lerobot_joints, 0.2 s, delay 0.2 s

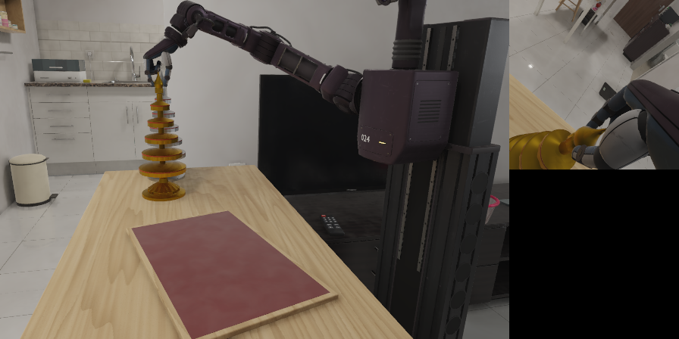R joints 129 50 -115 71 -85 71 -153, 590 -336 319, 0 0 -100, 99 -14 0, 11, tips 15 21 105, 14 53 106, 6 38 59, -8 35 53, -18 34 48. Torso joints 526. Base. Camera 763 722 372, -39 -88 -27, -92 40 2
{"j1.pos": 129.4, "j2.pos": 50.3, "j3.pos": -114.8, "j4.pos": 71.1, "j5.pos": -85.4, "j6.pos": 70.9, "j7.pos": -153.5, "grip.pos": 14, "thumb_x.pos": 14.6, "thumb_y.pos": 21.3, "thumb_z.pos": 104.8, "index_x.pos": 13.7, "index_y.pos": 53.0, "index_z.pos": 105.7, "middle_x.pos": 5.8, "middle_y.pos": 37.7, "middle_z.pos": 58.7, "ring_x.pos": -7.9, "ring_y.pos": 34.6, "ring_z.pos": 52.9, "little_x.pos": -18.0, "little_y.pos": 33.6, "little_z.pos": 47.9, "t1.pos": 525.5, "forward.pos": 0.0, "left.pos": 0.0, "turn_left.pos": 0.0}

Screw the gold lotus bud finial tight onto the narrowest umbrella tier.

{"j1.pos": 129.4, "j2.pos": 50.3, "j3.pos": -114.8, "j4.pos": 71.1, "j5.pos": -85.4, "j6.pos": 70.9, "j7.pos": -153.4, "grip.pos": 20, "thumb_x.pos": 2.8, "thumb_y.pos": 19.5, "thumb_z.pos": 104.8, "index_x.pos": 21.4, "index_y.pos": 55.8, "index_z.pos": 105.7, "middle_x.pos": 5.8, "middle_y.pos": 37.7, "middle_z.pos": 57.9, "ring_x.pos": -7.9, "ring_y.pos": 34.6, "ring_z.pos": 52.1, "little_x.pos": -17.9, "little_y.pos": 33.6, "little_z.pos": 48.0, "t1.pos": 525.5, "forward.pos": 0.1, "left.pos": 0.2, "turn_left.pos": 0.0}
